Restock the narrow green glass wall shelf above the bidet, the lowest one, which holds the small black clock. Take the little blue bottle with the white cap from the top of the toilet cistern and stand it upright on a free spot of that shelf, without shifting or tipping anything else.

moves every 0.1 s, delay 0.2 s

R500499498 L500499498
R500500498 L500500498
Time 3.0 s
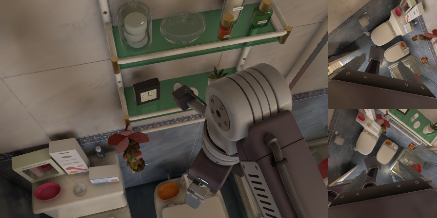C563 R524638288500600500553500585110e547599237 L467656240500600500553500585110e487617187

R500503498e500503500 L500503498e500503499
R500506498e500507500 L500506498e500507499
R500509498e500512500 L500510498e500511500
R500512498e500515500 L500513498e500514500
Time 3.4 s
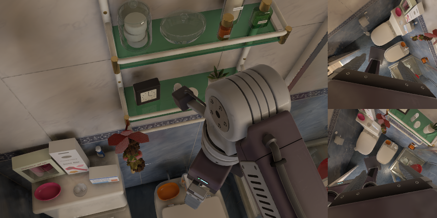C563 R524639288500600500553500585110e547600237 L467657240500600500553500585110e487617187

R500516498e500518500 L500517498e500518500
R500520498e500520499 L501520498e501519499
R500523498e501521498 L501523498e501518497
R501525497e502520497 L500525497e502516495
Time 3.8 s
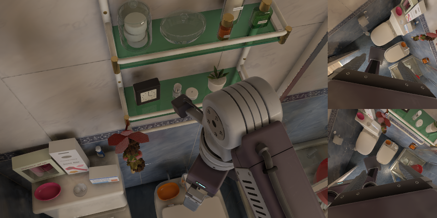C563 R524647288500600500553500585110e547607237 L467665240500600500553500585110e487625187

R501523497e501521498 L500523497e501518496
R500521498e500521499 L500521498e501520498
R500520498e500521500 L500520499e500520500
R500518498e500521500 L500519498e500521501
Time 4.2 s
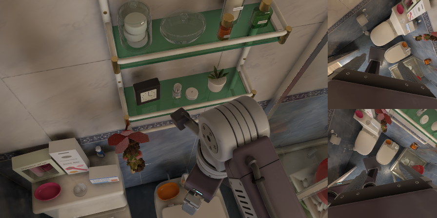C563 R524656288500600500553500585110e548614236 L467674240500600500553500585110e488631186

R500518498e500521500 L500519498e500522500
R500520498e500521500 L500520498e500521500
R500521498e500521499 L500521498e500520499
R500520498e500521500 L500520498e500521500
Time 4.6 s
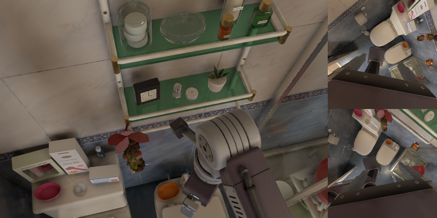C563 R524665288500600500553500585110e548623236 L467683240500600500553500585110e488639186

R500518498e500521501 L500519498e500522501
R500520498e500521500 L500520498e500521500
R500520498e500521500 L500520498e500520499
R500520498e500521500 L501520498e500521500
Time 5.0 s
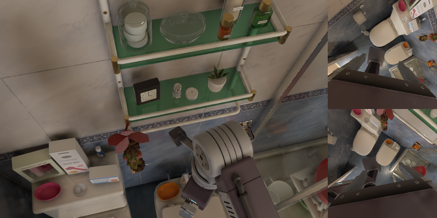C563 R524674288500600500553500585110e548632236 L467692240500600500553500585110e488648186

R501519498e500521500 L501519498e500522501
R501521498e500521499 L500521499e500521500
R500521498e500521499 L500521499e500520499
R500520498e500521500 L500521498e500520499
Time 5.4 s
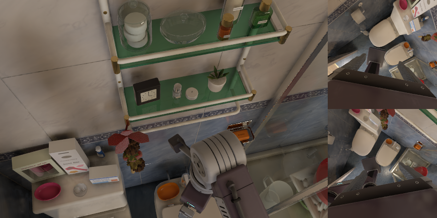C563 R524683288500600500553500585110e548640236 L467700240500600500553500585110e488657186

R500519498e500521501 L500520498e500521500
R500519498e500521501 L500519498e500521500
R500519498e500521500 L500519498e500521500
R500519498e500521500 L500519498e500521500
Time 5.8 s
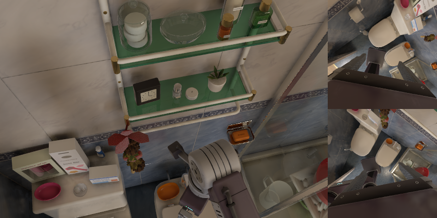C563 R524693288500600500553500585110e548651236 L467710240500600500553500585110e488668186

R500520499e500521500 L500521498e500520499
R500520499e500521500 L500521499e500521500
R500519498e500521500 L500519499e500521501
R500519498e500520499 L501519498e500520500
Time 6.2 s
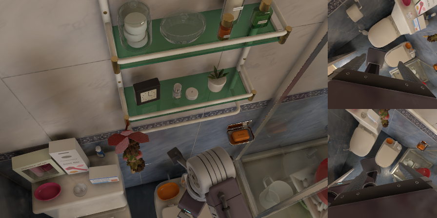C563 R524700288500600500553500585110e548658236 L467718240500600500553500585110e488674185

R500519498e500520500 L500519498e500520499
R501519498e500521500 L500520498e500520500
R500519498e500521500 L500520498e500521500
R500519499e500521500 L500519499e500521500
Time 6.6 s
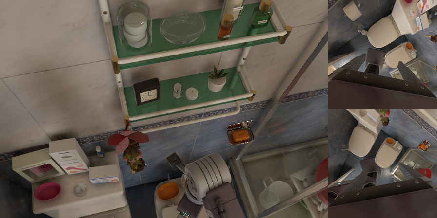C563 R524709288500600500553500585110e548667236 L467727240500600500553500585110e488683186

R500519499e500520500 L500519499e500521500
R500519498e500520500 L500520499e500520500
R500519498e500520500 L500519498e500520499
R500519498e500521500 L500518498e500521500
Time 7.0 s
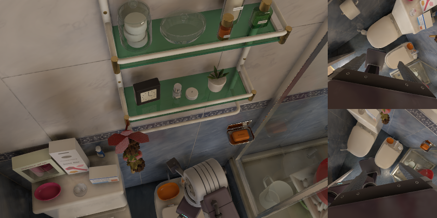C563 R524717288500600500553500585110e548675236 L467735240500600500553500585110e488692186

R500520498e500521500 L500519498e500521500
R500520499e500521500 L500521499e500521500
R500519499e500521500 L500519499e500521500
R501516499e499521501 L501516499e499523502
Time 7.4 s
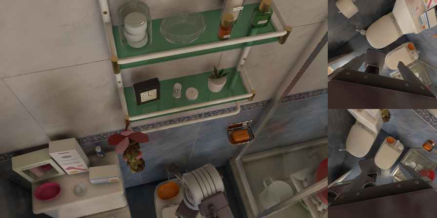C563 R524726288500600500553500585110e548684236 L467744240500600500553500585110e488700186

R501512498e499521503 L501513498e498525505
R500509498e499516502 L500510498e499519503
R500506498e499509501 L500506498e499510501
hold
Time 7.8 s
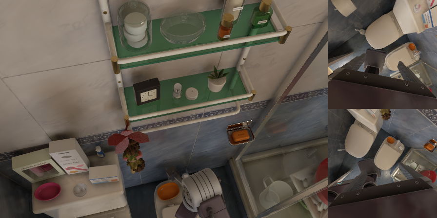C563 R524732288500600500553500585110e547693237 L467750240500600500553500585110e487710187

L500501499
R500500499
L500500499
hold
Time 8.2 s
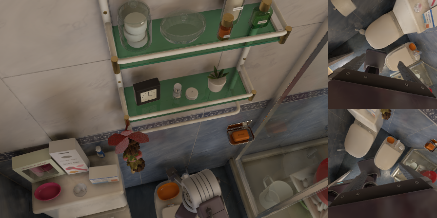C563 R524734288500600500553500585110e547695237 L467752240500600500553500585110e487713187

hold
R492506501502501502497
R482513504503503504489
R470521508504504506500
R462527511506505508493
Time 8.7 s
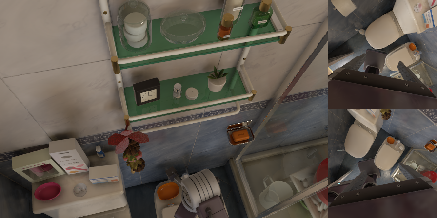C563 R523735289499600500554500584110e547695236 L467752240500600500553500585110e487713187

R457530513507506510500
R456530514507507510493
R456530514508507510500
R456530515508507510492
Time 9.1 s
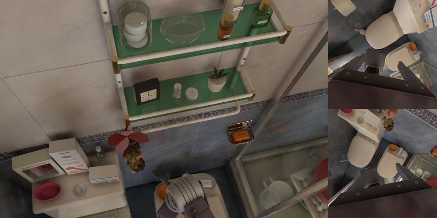C563 R506747294488599509561500579085e546695235 L467752240500600500553500585110e487713187

R457529516509507510500
R457529517509507510493
R458528518509507510500
R458528520509507509493
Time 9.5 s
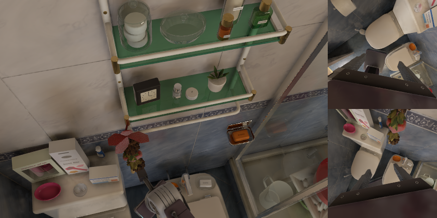C563 R490759301479596520568500574077e543695236 L467752240500600500553500585110e487713187

R458527522509508509500
R459526524510509509493
R461525527510509508500
R463522529510509507493
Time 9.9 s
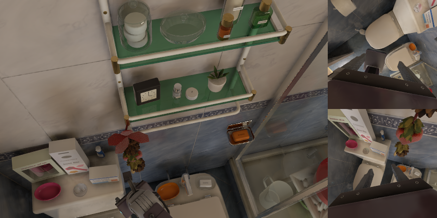C563 R472771309471589534575500566063e535698241 L467752240500600500553500585110e487713187

R466519532510510507500
R469517535510511507500
R472516540510511507500
R474516543511512506500
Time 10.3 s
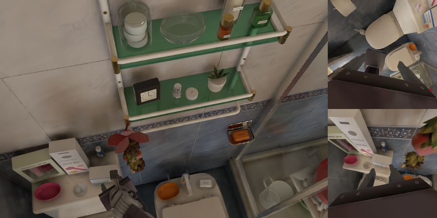C563 R457782322469581549584499554049e524706248 L467752240500600500553500585110e487712187

R478518544512512506500
R482519541512511505500
R487520536512510505500
R491520531512508504500
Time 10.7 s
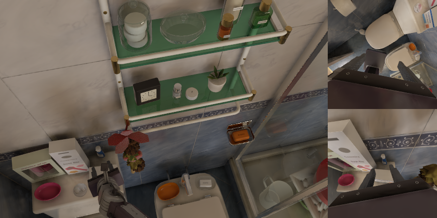C563 R446790339472571565592500539049e511720256 L466752240500600500553500585110e487712187

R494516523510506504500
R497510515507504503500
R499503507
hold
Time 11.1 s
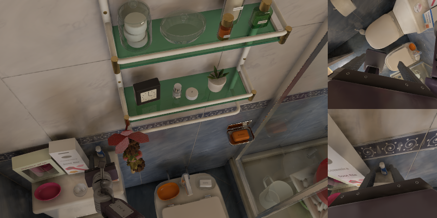C563 R442799353477559578596500528049e503737262 L466752240500600500553500585110e487712187

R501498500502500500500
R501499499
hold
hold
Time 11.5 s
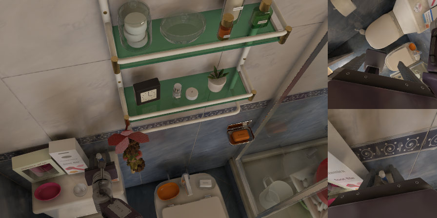C563 R442800354478556579596500527049e503738262 L467752240500600500553500585110e487712187

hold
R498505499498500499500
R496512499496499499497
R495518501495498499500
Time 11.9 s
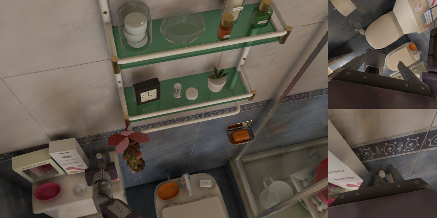C563 R442800354478556580596500527049e503739262 L467752240500600500553500585110e487712187

R496519503495498499500
R497516503495499498500
R498511502497499499500
R500505501498499500500
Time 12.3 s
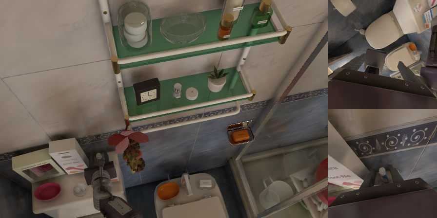C563 R440807355478562575596500528046e502745264 L467752240500600500553500585110e487712187

hold
R501498499
R500499498501500500497
hold
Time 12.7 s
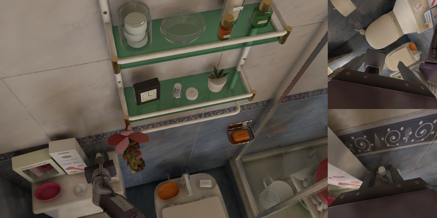C563 R439810356477565573596500529046e501750266 L467752240500600500553500585110e487712187

hold
R501498499500500500497
hold
R501498499500500500497
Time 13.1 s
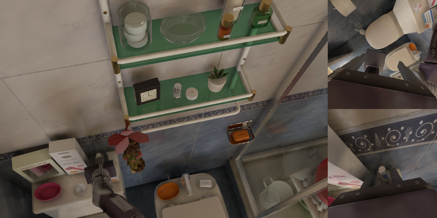C563 R439811356477564573596500529043e501750266 L467752240500600500553500585110e487712187

hold
R501499498500500500497
hold
R501498499500500500497
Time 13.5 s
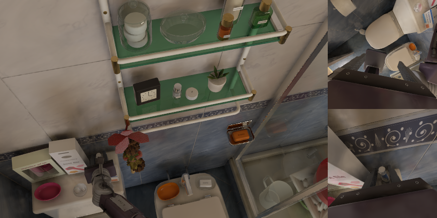C563 R439810356477564573596500529037e501750266 L467752240500600500553500585110e487712187

hold
R501499498500500500497
R500499498
R500499498500500500497
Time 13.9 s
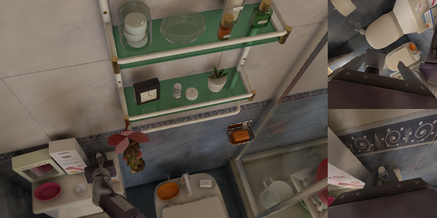C563 R440810357478565573596500529028e501750266 L467752240500600500553500585110e487712187

hold
R501499499500500500497
R501498499
R501498499501500500497
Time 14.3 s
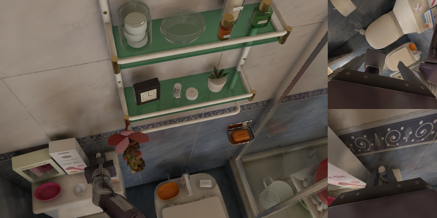C563 R439811356478565573596500529023e501750266 L467752240500600500553500585110e487712187

hold
hold
hold
hold
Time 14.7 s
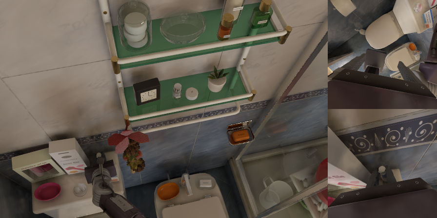C563 R440811356478564573596500529022e501750266 L467752240500600500553500585110e487712187

hold
hold
R501497497
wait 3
R501492498
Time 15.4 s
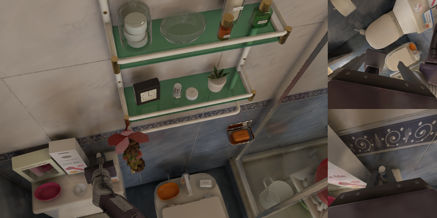C563 R439810356478564573596500529022e501749266 L467752240500600500553500585110e487712187

R501483497500499500500
R500470499500497500500
R500460501500496500500
R501456496500494500500
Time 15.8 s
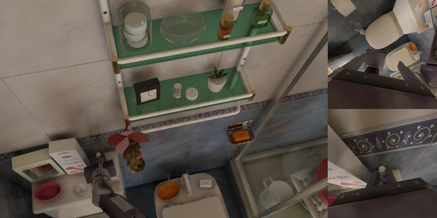C563 R439806356477564573595500531022e502745265 L466752240500600500553500585110e487712187

R501458488500492500500
R503461477500490500500
R506463468500489500500
R509464461500488500500
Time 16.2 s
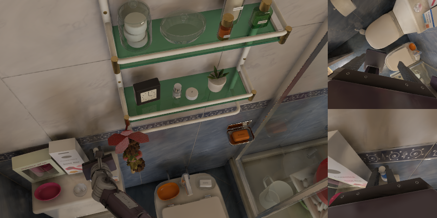C563 R440789353470564570592500540022e508730262 L467752240500600500553500585110e487712187

R511466458499488500500
R513468459499488500500
R516470463500489500500
R519472467500491500500
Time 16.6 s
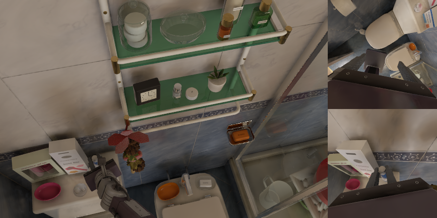C563 R443774338458564564584500555022e519711252 L467752240500600500553500585110e487713187

R521473470499493499500
R524474474499494499500
R527475478499495500500
R529476482499496500500
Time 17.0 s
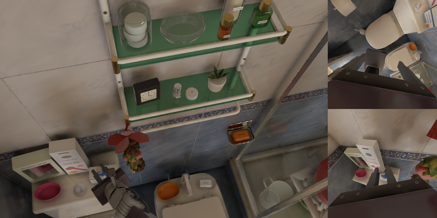C563 R450764326451564559577500564022e529702244 L467752240500600499553500585110e487713187

R531478486500497499500
R533479490
R536480493
R539481496499501500500
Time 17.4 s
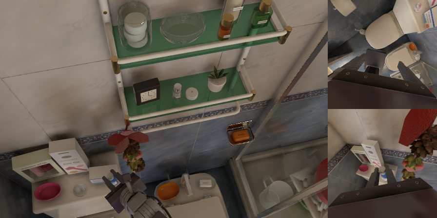C563 R462754319447564556573500569022e541695235 L467752240500600500553500585110e487713187

R541483499499502500500
R544484504500503500500
R548484507500505499500
R551485511500506499500
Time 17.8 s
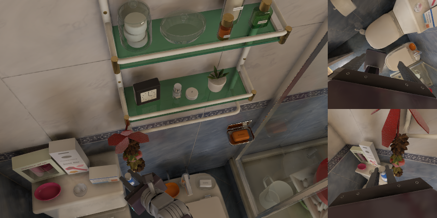C563 R478746317448564556573500568022e550693227 L467752240500600500553500585110e487713187

R553485513500507499500
R554485515499508500500
R554485516499509500500
R553485518500510499500
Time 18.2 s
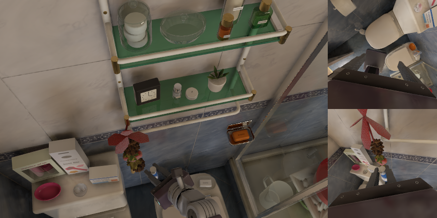C563 R501739322453564560579500562022e555692220 L467752240500600500553500585110e487713187

R553484519500511499500
R552483521500512499500
R552482522500512499500
R551482524500513499500
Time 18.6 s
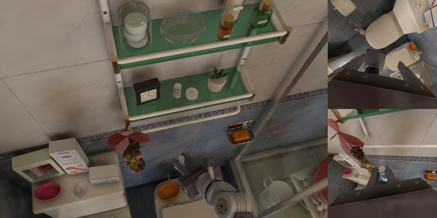C563 R523733329461564566586501550022e555692222 L467752240500600500553500585110e487713187

R551482525500515500500
R550481527500516500500
R548480527501516499500
R542482526501515499500
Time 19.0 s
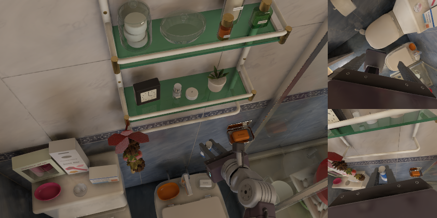C563 R541726338472565571593501536022e556693227 L467752240500600500553500585110e487713187

R536484523501514500500
R527488518500511500500
R518492512500508500500
R509495506
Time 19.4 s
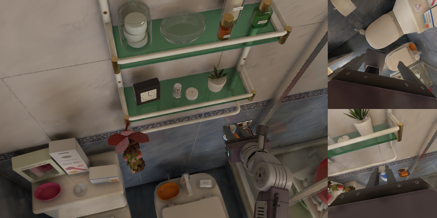C563 R559719349487565575599500517022e558694237 L467752240500600500553500585110e487712187

hold
hold
hold
hold
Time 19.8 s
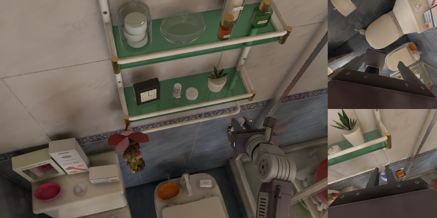C563 R563717352492565576599500510022e559696242 L467752240500600500553500585110e487712187

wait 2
R499499498
hold
R499499499
hold
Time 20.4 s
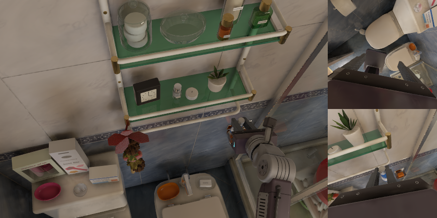C563 R563717352492565576600500510022e559696242 L467752240500600500553500585110e487713187

hold
hold
R500498498 L500498498
R500494498e500494499 L500494498e500494500
R500487498e500488499 L500488499e500487500
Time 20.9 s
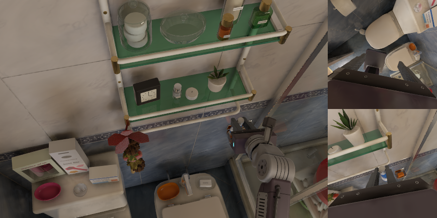C563 R563717352492565576600500510022e559696242 L467752240500600500553500585110e487713187

R500481499e500481500 L500482499e500481500
R500476499e500479501 L500477499e499481502
R500472499e500478502 L500472499e498484506
R500471498e500478502 L500471499e497486508
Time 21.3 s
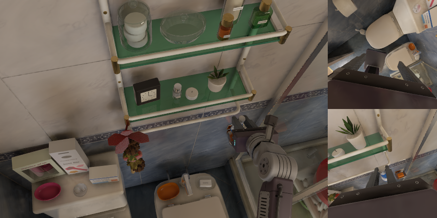C563 R563713352492565576600500510022e559691242 L467747240500600500553500585110e487708187

R500474499e500478501 L500475499e499481503
R500476499e500478501 L500477499e500480502
R500476498e500478500 L500477498e500479501
R501476498e500478500 L500477498e500479501
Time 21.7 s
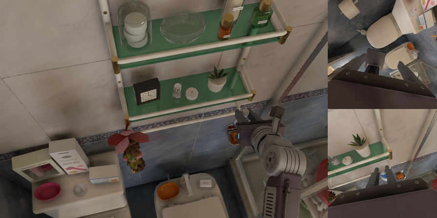C563 R563700352492565576600500510022e559679242 L467735240500600500553500585110e486698189

R501477498e500478500 L500478498e500478500
R500478499e500478500 L500478499e500478500
R500478499e500478499 L500478499e501476498
R500477499e500478500 L500478499e501476498
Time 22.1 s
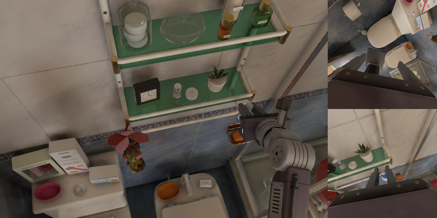C563 R563692352492565576600500510022e559672242 L467726240500600500553500585110e486691189

R500476498e500478500 L500477498e500479501
R500476498e500478500 L500477498e500480501
R500477498e500478500 L500478499e501478500
R500479498e500478499 L500480499e502474496
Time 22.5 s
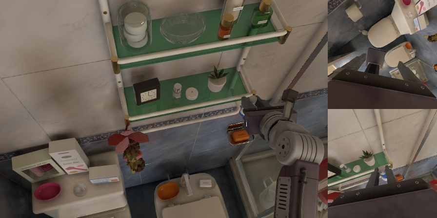C563 R563683352492565576600500510022e559663242 L467717240500600500553500585110e486682189

R500483498e499477497 L500484498e504469492
R500489499e499485498 L500490498e503479494
L500495498e501493498
hold
